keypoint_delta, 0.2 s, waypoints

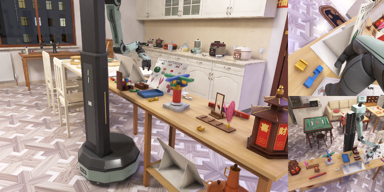R 30 412 2186, -3 100 -4, 73 -1 -69, 29, tips 19 23 149, 20 90 150, 8 52 90, -13 48 80. Base. Camera 556, 1 31 95, 100 -2 0

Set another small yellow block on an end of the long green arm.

R547558518487499494494500488t500500500i500500500m500500500r500500500 B500500500
